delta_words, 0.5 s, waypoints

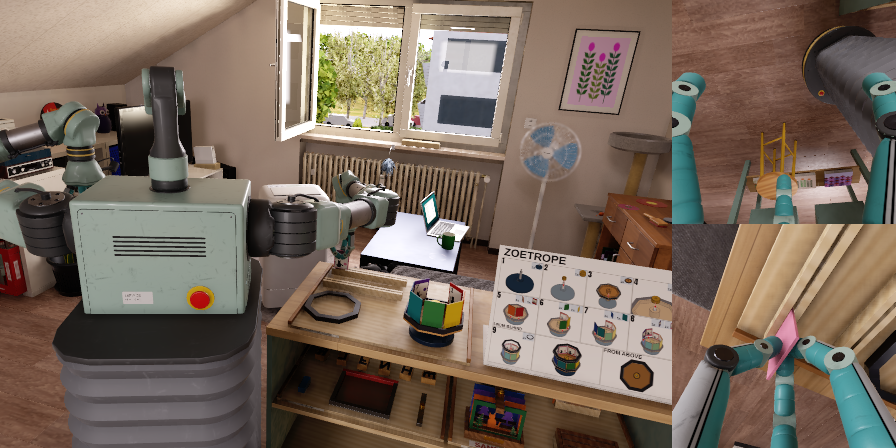R 54 627 1421, 0 100 0, -28 0 -96, 0, tips 0 -10 146, 6 4 146, -5 4 146. L -593 426 1112, 0 100 0, 100 0 10, 142, tips 0 82 147, 71 -41 147, -71 -41 147. Base. Camera 1588, 2 34 94, 100 -6 0

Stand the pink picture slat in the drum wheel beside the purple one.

R right 10 up 38 near 9 close 1t500512494i485491490m515490490 L right 0 B500500500
